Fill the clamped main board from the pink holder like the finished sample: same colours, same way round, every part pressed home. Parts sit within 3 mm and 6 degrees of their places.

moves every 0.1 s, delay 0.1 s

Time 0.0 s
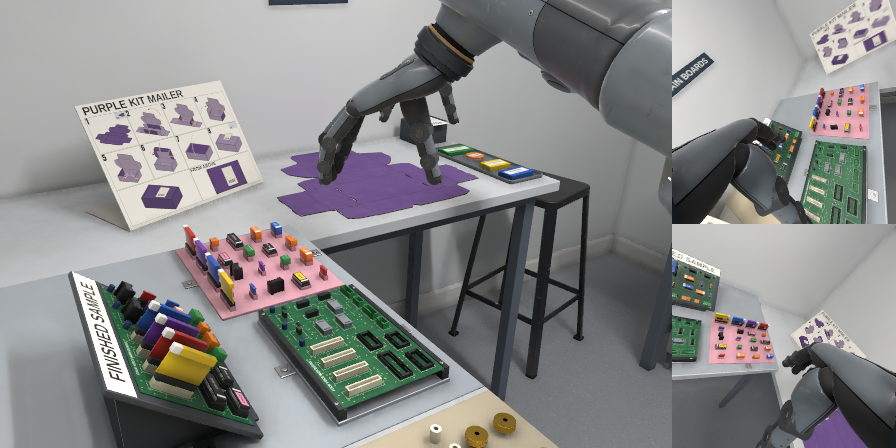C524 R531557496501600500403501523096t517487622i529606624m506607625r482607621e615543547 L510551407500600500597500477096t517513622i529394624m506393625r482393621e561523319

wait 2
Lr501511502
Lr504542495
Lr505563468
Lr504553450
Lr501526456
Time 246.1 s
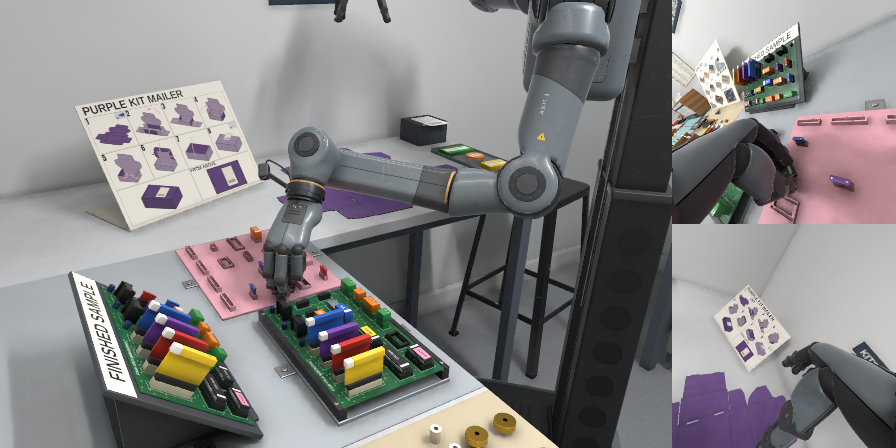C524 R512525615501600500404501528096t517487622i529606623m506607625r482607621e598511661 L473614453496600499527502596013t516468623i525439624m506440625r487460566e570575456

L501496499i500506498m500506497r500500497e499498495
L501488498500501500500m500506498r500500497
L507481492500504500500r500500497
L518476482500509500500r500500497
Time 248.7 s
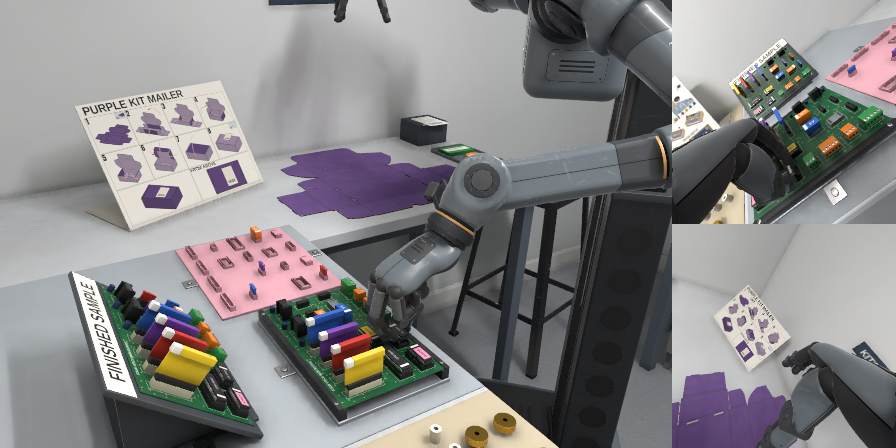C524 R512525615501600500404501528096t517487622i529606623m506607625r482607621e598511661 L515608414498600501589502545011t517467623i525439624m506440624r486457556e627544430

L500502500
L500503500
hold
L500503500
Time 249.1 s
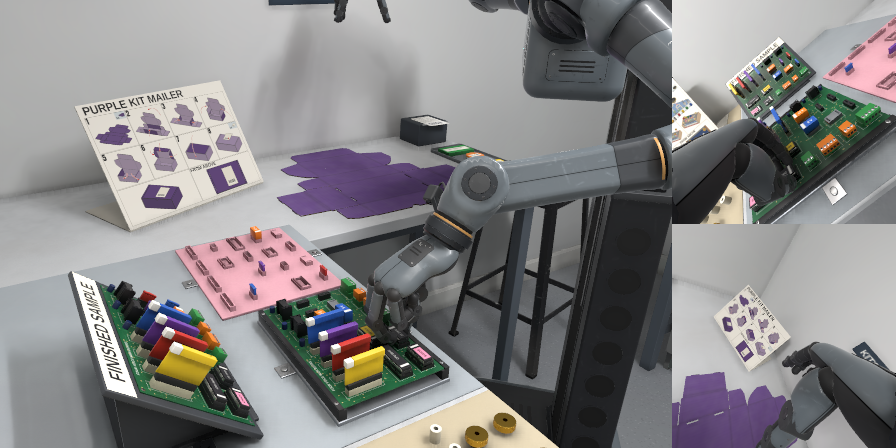C524 R512525615501600500404501528096t517487622i529606623m506607625r482607621e598511661 L514609414499600501590501544011t517467623i525439624m506440624r486457556e626544430

Lt500488497
hold
L500502500500500500500
hold
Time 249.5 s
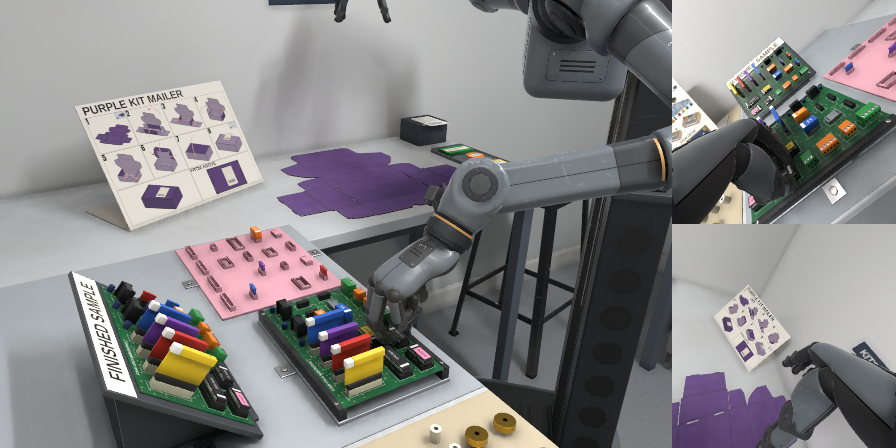C524 R512525615501600500404501528096t517487622i529606623m506607625r482607621e598511661 L515609414498600500590502544011t516468624i525439624m506440624r486457556e626544430

hold
Lt500494498i500503499m500503499
Lt500501500i500501500m500501500
Li500499500m500499500
Lt500501500i500498500m500498500
Lt500501500i500497500m500497500
Lt500502500i500497500m500496500
Lt500502500m500496501
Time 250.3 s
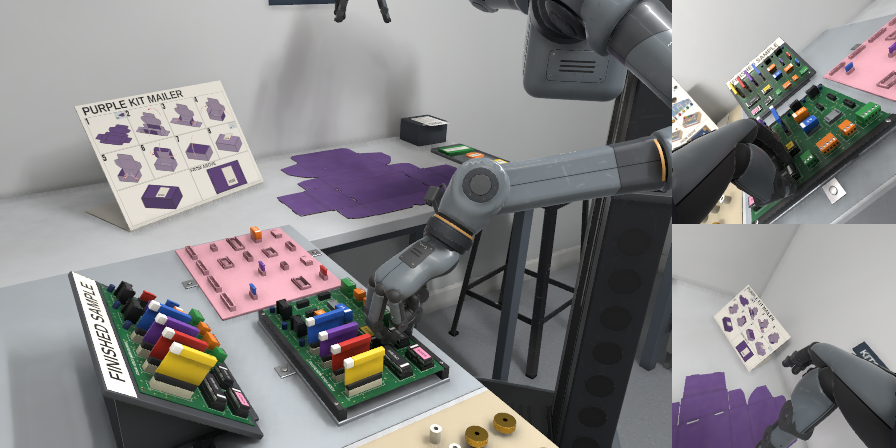C524 R512525615501600500404501528096t517487622i529606623m506607625r482607621e598511661 L515609414498600500590502545016t516470624i525437624m506439624r486457556e626545430

Li500499500m500496501
L499497501
L499489501m500497501
L496478502i500501500
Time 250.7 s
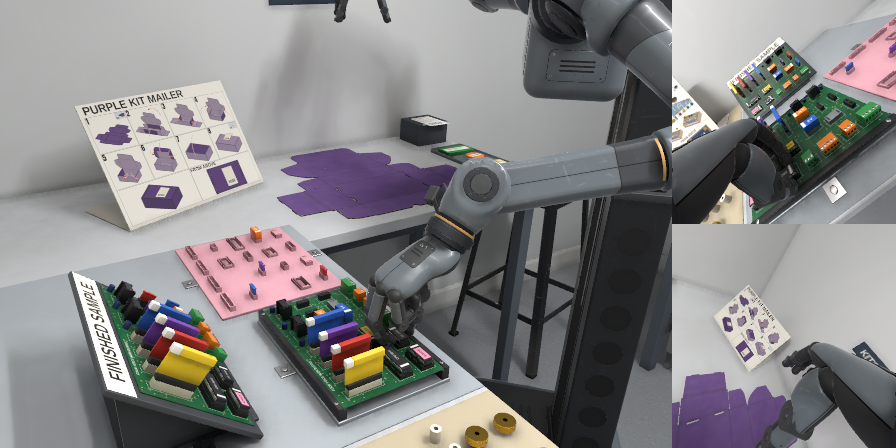C524 R512525615501600500404501528096t517487622i529606623m506607625r482607621e598511661 L515608414498600500590502545019t516472624i525436624m506436624r486457556e627544430

L493467504i500500501m500499500r500501503
L487466508t501500500r500501505e492502496
L481474513i500499501r500501505e484512498
L480486513i500499500r500501505
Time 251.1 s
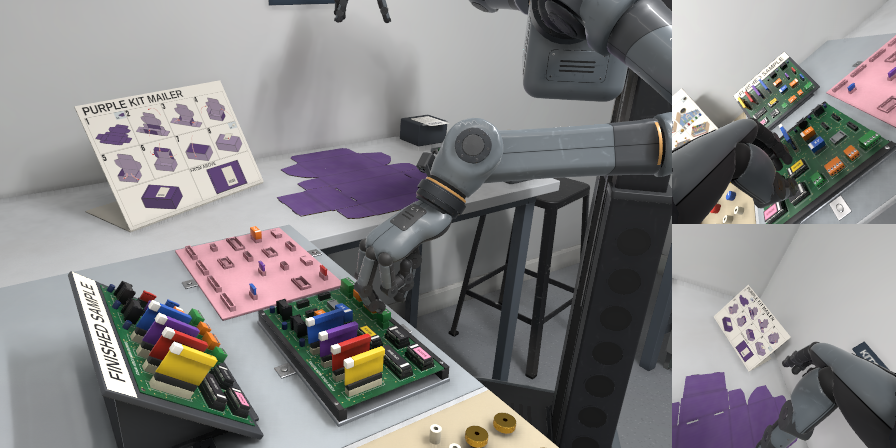C524 R512525615501600500404501528096t517487622i529606623m506607625r482607621e598511661 L512597416498600500590502544020t516472624i525436625m506434625r487458559e625542428

L485495510r500501505
L491501506r500501505
L496502503
L499502501
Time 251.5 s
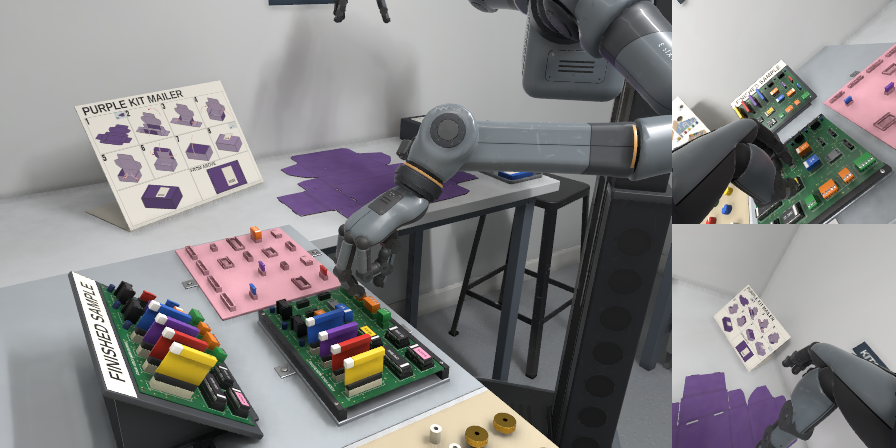C524 R512525615501600500404501528096t517487622i529606623m506607625r482607621e598511661 L505594421498600500590501544020t517472624i525435625m506434624r487459566e619546427

L500502501
hold
hold
hold
L501500500
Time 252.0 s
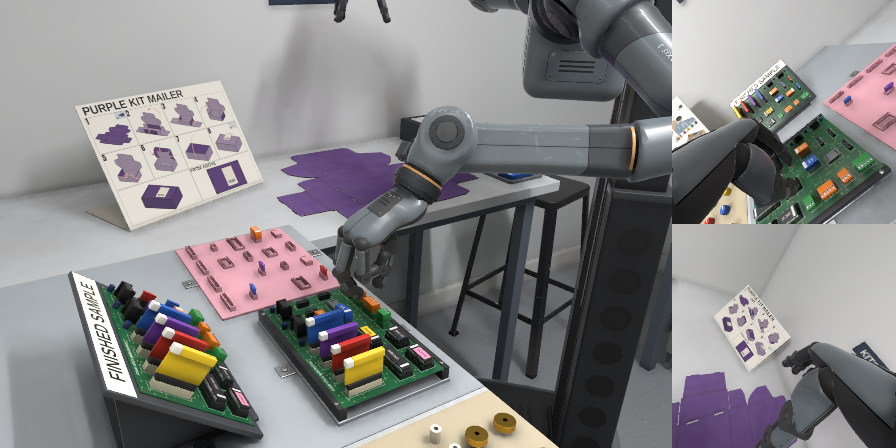C524 R512525615501600500404501528096t517487622i529606623m506607625r482607621e598511661 L505595421498600500590501544020t517472624i525435625m506434624r487459566e619546427

hold
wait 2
Lt500501500i500497500m500501500
Lt500510501i501488502m500507496
Lt500524501i503474502m500520477
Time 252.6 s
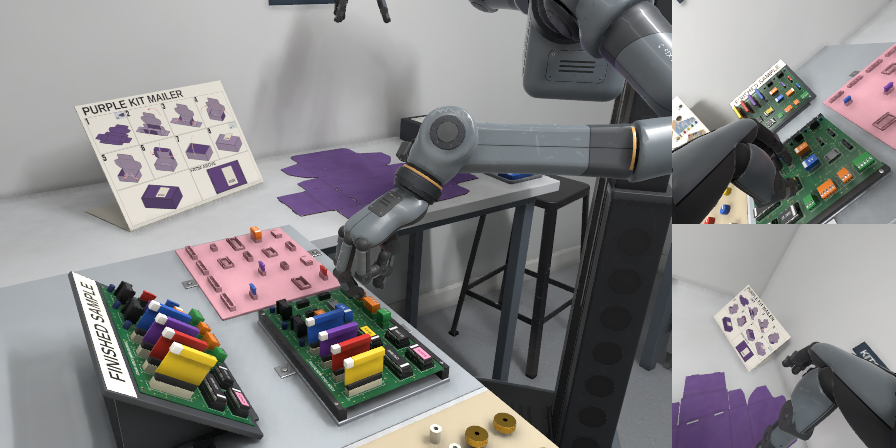C524 R512525615501600500404501528096t517487622i529606623m506607625r482607621e598511661 L505595421498600500590501544021t517472624i525435625m506435624r487459566e619546427

Lt500535499i503466499m500522460
Lt500532497i503472497m500513462
Lm500501475
Lm500499488
